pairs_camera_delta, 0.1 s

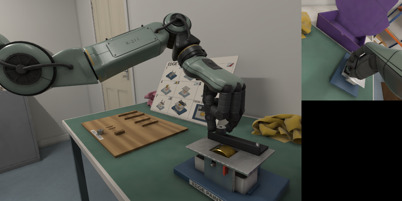R 164 58 397, 5 98 19, 59 13 -80, 0, tips 8 43 149, 33 69 150, 8 54 84, -14 50 74. Camera 251, -7 -98 -20

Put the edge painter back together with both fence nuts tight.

position x=+0 y=+1 z=+0 rotation rx=+0.0 ry=+0.0 rz=+0.1 thumb thumb_x=+12 thumb_y=+9 thumb_z=-3 index index_x=-7 index_y=-7 index_z=-4 middle middle_x=+0 middle_y=+0 middle_z=+0 ring ring_x=+0 ring_y=+0 ring_z=+0
